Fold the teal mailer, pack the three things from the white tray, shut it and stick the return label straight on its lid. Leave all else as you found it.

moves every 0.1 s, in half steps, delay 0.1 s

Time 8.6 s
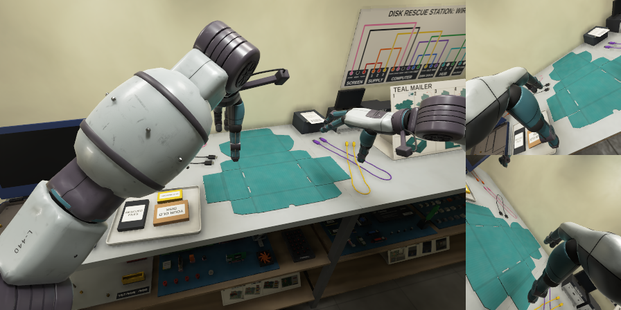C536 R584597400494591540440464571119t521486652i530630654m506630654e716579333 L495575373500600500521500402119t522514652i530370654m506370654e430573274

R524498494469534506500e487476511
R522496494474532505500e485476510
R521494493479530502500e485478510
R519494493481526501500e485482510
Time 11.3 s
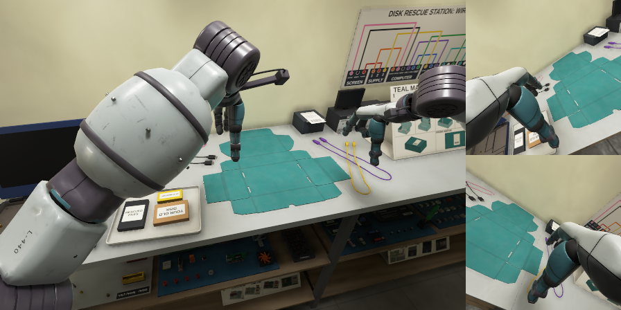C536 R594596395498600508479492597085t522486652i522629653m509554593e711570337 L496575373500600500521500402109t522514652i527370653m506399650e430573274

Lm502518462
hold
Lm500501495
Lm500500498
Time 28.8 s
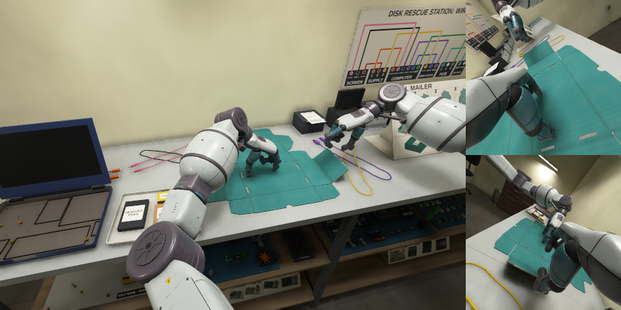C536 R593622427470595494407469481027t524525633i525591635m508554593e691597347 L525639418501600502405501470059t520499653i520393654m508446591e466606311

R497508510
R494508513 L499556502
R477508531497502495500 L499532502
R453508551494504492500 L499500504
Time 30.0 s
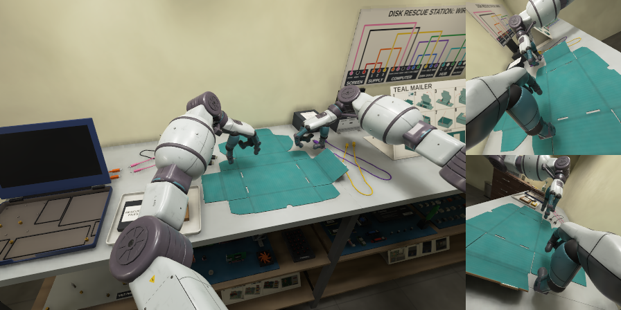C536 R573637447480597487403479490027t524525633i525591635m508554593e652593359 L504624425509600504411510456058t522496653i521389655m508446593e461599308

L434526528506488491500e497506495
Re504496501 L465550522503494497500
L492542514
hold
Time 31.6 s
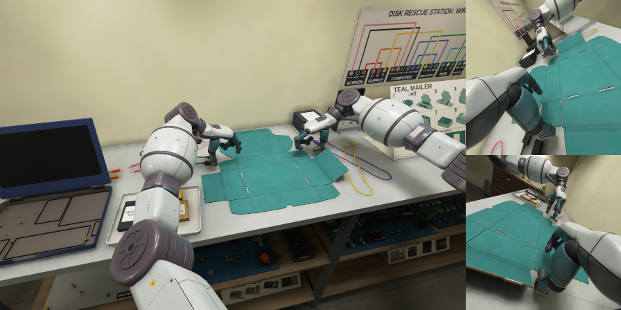C536 R574638447480597488403479490027t524525633i525591635m509554593e654594358 L490631432515598509416517448058t522496653i521389655m508446593e461601308

R500542500 L501542502
R500534500 L502534501
R509518488 L510520486
R517512476 L519514474
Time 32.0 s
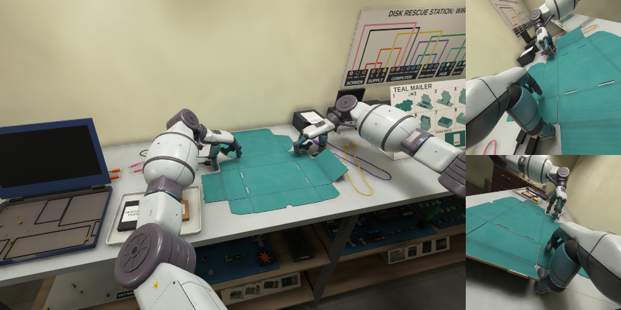C536 R574645447480597488403479490026t524526633i525591635m509554593e653597358 L491637432515599509416517448058t521496653i521389655m508446593e462604308

R524512471t501499501e565514489 L525514470
R525510469t502498501 L527514470t504500501
R525510470498500501500 L525514470t505500501
R524510467t503497502 L527512470t506499501
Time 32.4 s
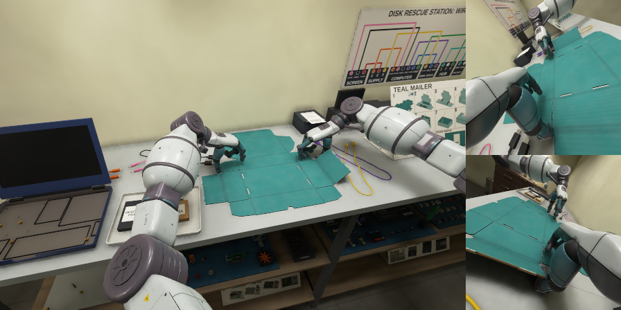C536 R578645441481598489402480490025t523527632i525591635m508554593e664599356 L495637427513599509416516448059t518496653i521389655m508446593e457607303

R523510469 L527514470t507499501e475518468
R525510470t503496502 L527514470t508498501
R525512468 L527514468
R525512468 L527514468t508498501
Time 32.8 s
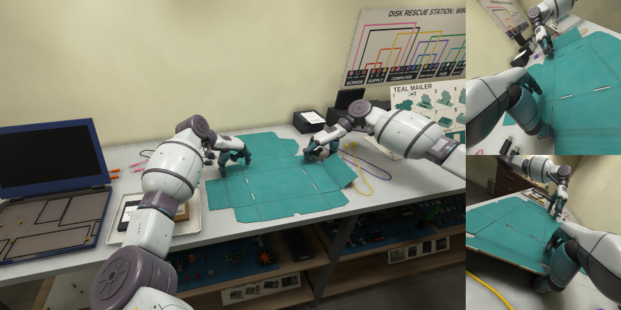C536 R582645435481598489402480490025t524527633i525591635m509554593e675601353 L500637421512599509416515448059t518497653i521389655m508446593e453609298

R525512470t502496502 L527514470t508498500
R523512469t502496502e545506481 L524514471
R520512472t502495502 L524514473t508498500
R516508479 L520510479
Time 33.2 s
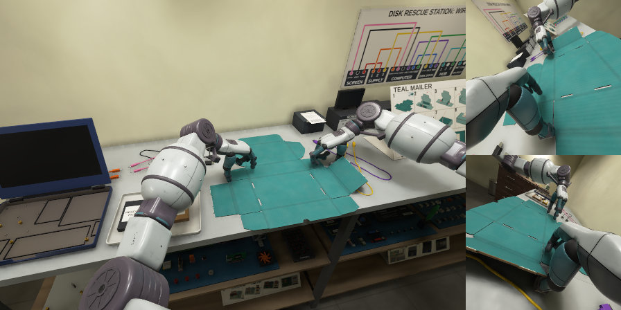C536 R587645428481598488403480490026t524527633i525591635m509554593e684603349 L505637414512599509416515448059t521496653i521389655m508446593e450611294

R510492494 L512492495
R500470506499502502500 L507472506501500496500
R485448496503510503500t501499500 L527456501500506500500t500499500
R471438471509520505500t499502499 L554454484496512507500t495500500e512470526
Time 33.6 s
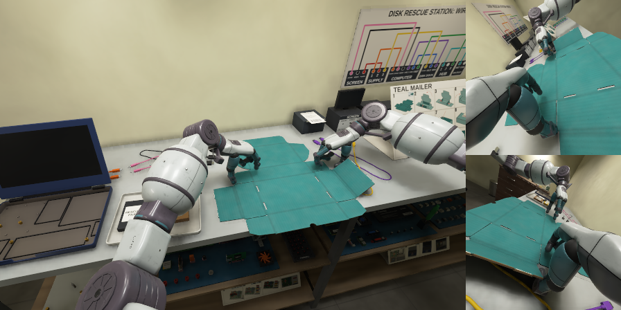C536 R589642427481597488403480491030t526522635i525591635m509554593e688602348 L508635413514599509416516448057t527495653i521389655m508446593e449611293

R471450448515528506500t498503499 L584466465494518513500t494501500e516470531
R475466439514534508500e587486455 L599478457493522517500e522476533
R482486437512538508500 L604492452491524518500e529482537
R487494441509538506500 L599500455491524516500e533486538
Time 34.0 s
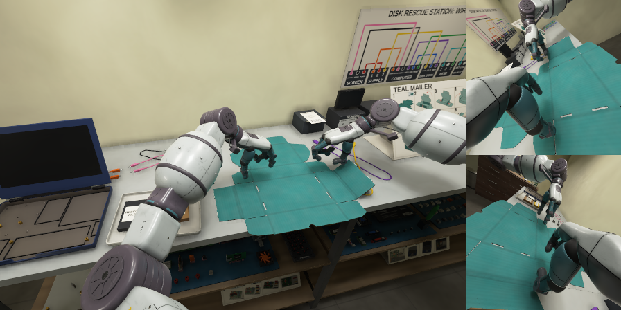C536 R583632419477597500403477506027t524525634i525591635m509554593e700599342 L522628407506600504410508458058t522496653i521389655m508446593e452606299

R493500442506538508500 L576526465492518512500e528502526
R496502445506540508500 L546552477496512507500e518518511
R496504445506540508500 L519562491e508526500
R496504445507538506500 L505554497
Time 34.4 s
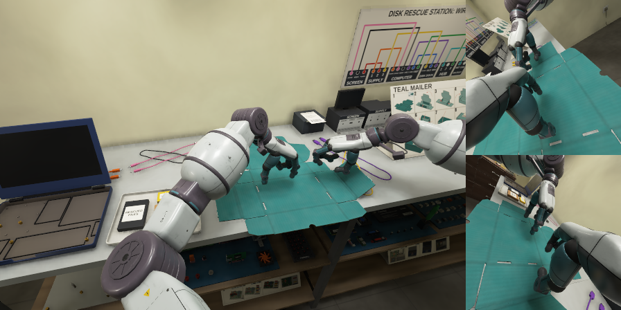C536 R582631408475596512409473532027t524525634i525591635m509554593e714595333 L538633399497600500405497470058t522496653i521389655m508446593e457606304

R496502447507538506500 L500540500
R498502448505538505500 L498532499
R497506451505538505500 L500534500497500503500
R496508455505540505500 L499532502
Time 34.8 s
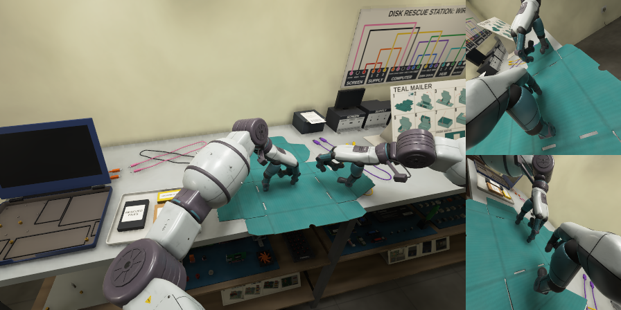C536 R581631397476594522422467554027t524525634i525591635m509554593e721595327 L539639399499600501404499471058t522496653i520389654m508446593e457610302

R496508455505540505500
R496506455507540504500 Li502499501
R496506455507540504500
R494506455505540504500
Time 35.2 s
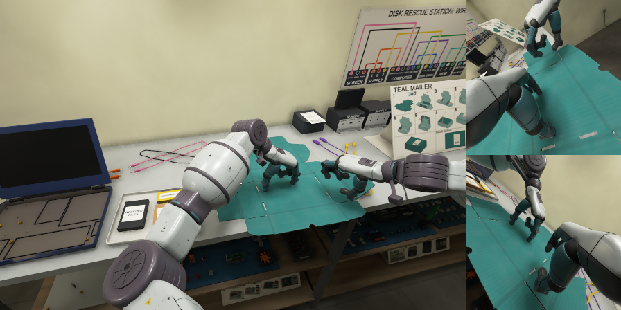C536 R581631387480592532441462572027t524525634i525591635m509554593e721602325 L539639399500600500404500471059t522496653i520389654m508446593e457610302

R494506455505540504500 Lt499499500i502498500
R494506455505540504500
R494508453504540501500e436540536
R494508453504540501500e425540540 Lt499498500
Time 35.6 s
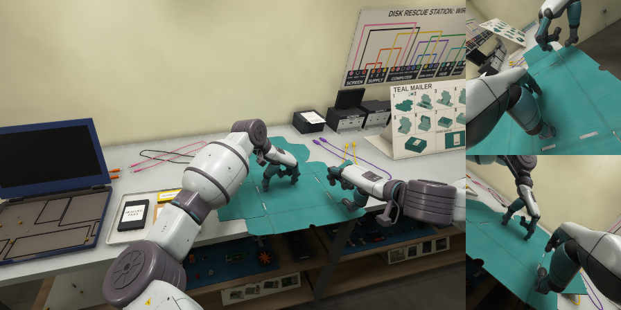C536 R580631377485590541465457583027t524525634i525591635m509554593e713611329 L539639399500600501404500470058t522496653i521389654m508446593e457610302

R494514453506540502500e417546537 Li502498501
R494526453506538502500e414554533
R495550465508528500500e436554516 Li502498501
R496574484509518498500e461552498 Li502497500
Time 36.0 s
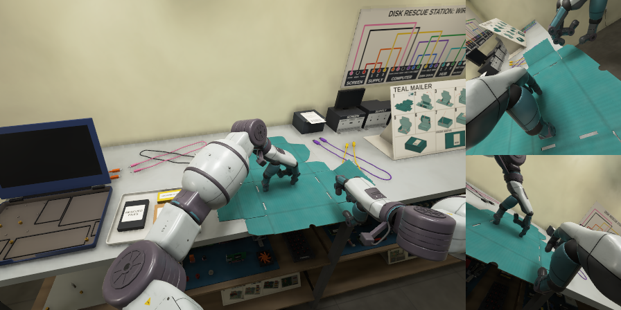C536 R579633367493588547490453587027t524525634i525591635m509554593e699621335 L539639399500600501404500470058t522496653i521389655m508446593e457610302

R496578507509510496500e486538490
R495562526507504498500
R494534536 Lt498499500
R494516538 Li502497500
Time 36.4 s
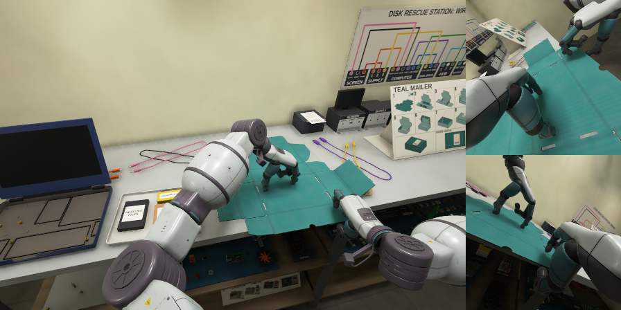C536 R579646366498585553498447585027t524525634i525591635m509554593e694629334 L539639399500600501405500470058t522496653i521389655m508446593e457610302

R495504526
hold
hold
R501504504
R499502504
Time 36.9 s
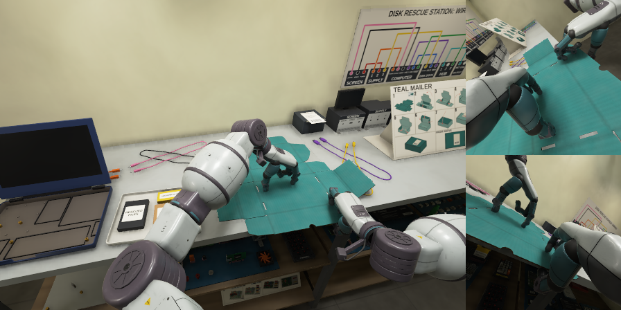C536 R578647371498585553497447585027t524525634i525591635m509554593e694629334 L539639399500600501405500470058t521496653i521389655m508446593e457610302

R494496500496500499500 L502536501
R486486498492500500500 L502538501
R487466511482498499500e483476522 L500542500
R489450526473492499500e493458525 L499546502
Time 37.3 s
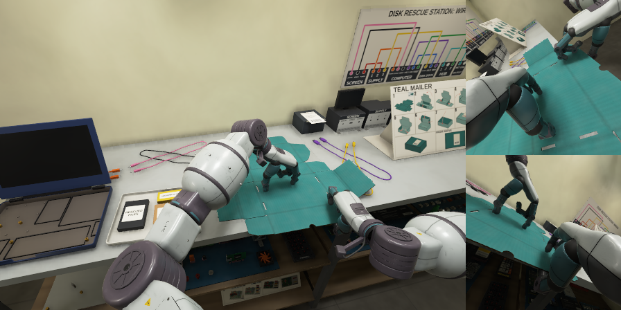C536 R576645370498587550497450587027t524525634i525591635m509554593e693629335 L539639399500600501405500470058t521496653i521389655m508446593e457610302

R489442541469486498500e506446522
R486446552469480498500 Li502497500
R483454570476480498500t501503498
R482468582484484500500
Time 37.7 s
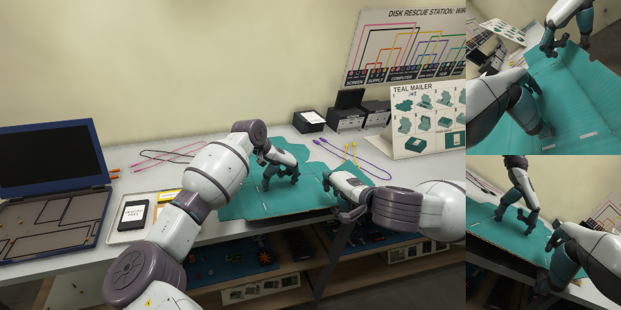C536 R574635377496595532486468594029t524523634i525591635m509554593e693619339 L539639399500600501405500470058t521496653i521389654m508446593e457610302

R482490590e494480513
R484508583e491490510
R493506531t500503498
R505496472 Li502497501
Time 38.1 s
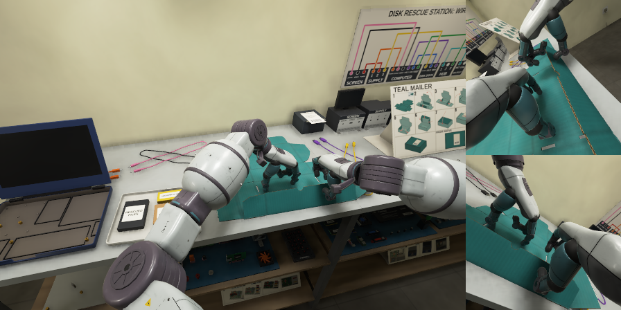C536 R570633391495596527481473594027t525525633i525591635m509554593e691615342 L539639399500600501405500470058t521496653i521388654m508446593e457610302

R515502438504502501500t500502499 L500546500
R518518434506506502500e512514487
R515534444510512501500
R512538456514516502500t500499501
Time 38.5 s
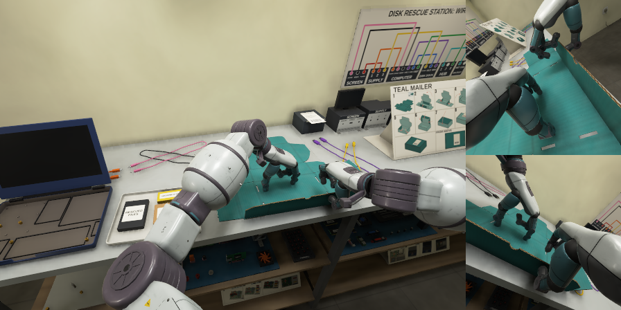C536 R573633379494595530484469594025t524528632i525591635m509554593e693617340 L539639399500600501405501470058t521495653i521389655m508446593e457610302

R507530475510512501500t500498501 Li502496500
R502516492504506499500
hold
hold
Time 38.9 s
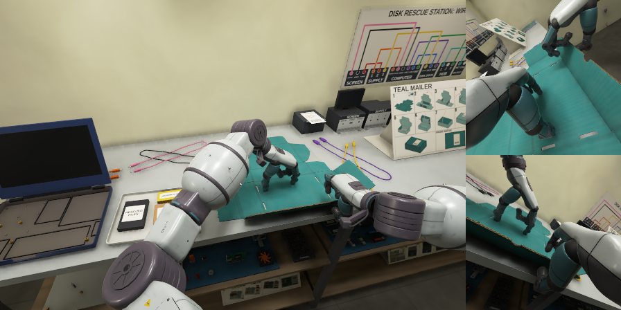C536 R574636374496593537491463592026t524526633i525591635m509554593e693621339 L539639399500600501405501470058t521495653i521389655m508446593e457610302

hold
Lt499500501
R500506508
R501508511
hold
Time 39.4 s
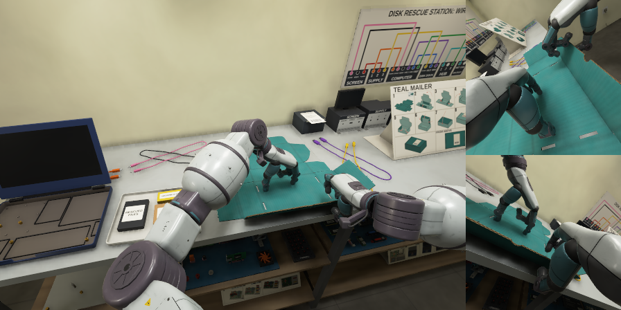C536 R574637374496593537491463593026t524526633i525591635m509554593e692621339 L539639399500600501405500470058t521495654i521389655m508446593e457610302

hold
R498504506 Lt499500499
hold
R502504507500498500500t500498501i500502501 Lt499501499
R518504511498492499500t496494507i498506506
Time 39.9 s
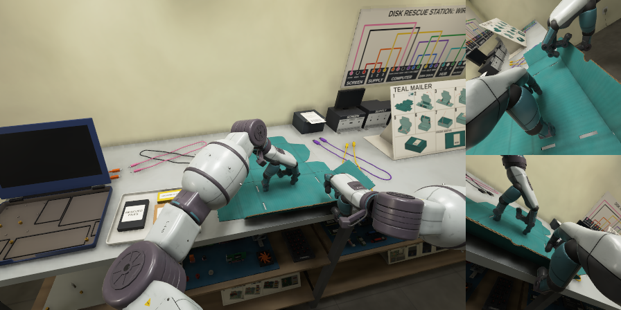C536 R575637374496593537491463593027t524526633i525591635m509554593e692621339 L538639399500600501405500470058t521495653i521389655m508446593e457610302

R533504517498484499500t497493511i498505510e568474473
R550504522498476501500t496495509
R558504524498470501500i499503505
R562504525496468501500t499500501
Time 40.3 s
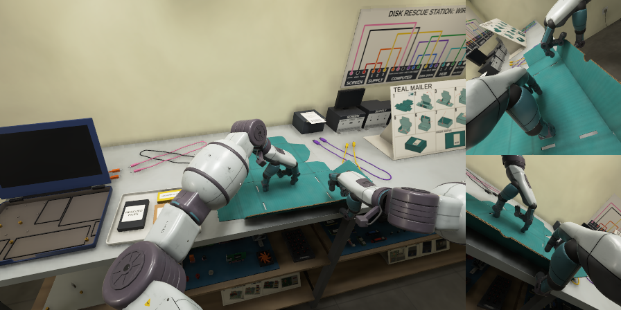C536 R582637377493593535479464591037t520518643i523597645m509554593e704617334 L539639399500600501405501470058t521496653i521389655m508446593e457610302

R560504525496470501500t500499501 Li503495500
R551504524498474501500t502499501e585452438
R539502523498476501500t502498501
R514496533499480502500 Lt499500501
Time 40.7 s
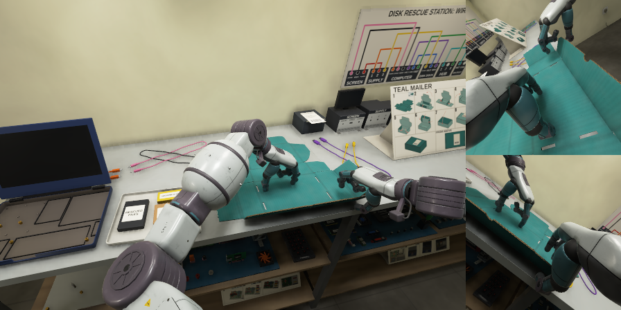C536 R593637380487594532461465585039t521518645i522599646m509554593e723608321 L539639399500600501405501470058t521496653i521389655m508446593e457610302

R493488542501480504500
R480484544505476505500
R476478541507468506500 Li502495500
R469478537505464505500t500501500
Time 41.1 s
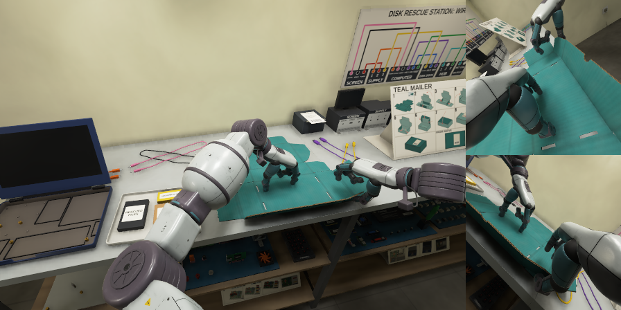C536 R591633387480593532449462577040t522516645i522599646m509554593e727604318 L538639399500600501405500470058t522495654i522389655m508446593e457610302

R461480535501462502500
R455484529496462499500e476470533 Lt498501499
R450488524493462494500t500502499e468466543
R444492516491462494500e460468547
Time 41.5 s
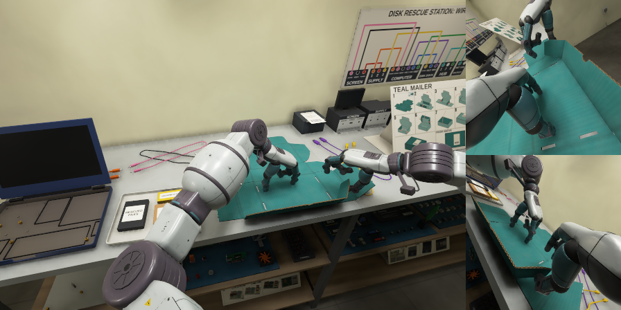C536 R583629392472592526430462561040t522516645i522599646m509554593e725600322 L539639399500600501405500470058t521495653i522389655m508446593e457610302

R440498506492464492500
R441502496492464492500t500501500
R442508486492462490500
R446514479492462490500 Li502495499
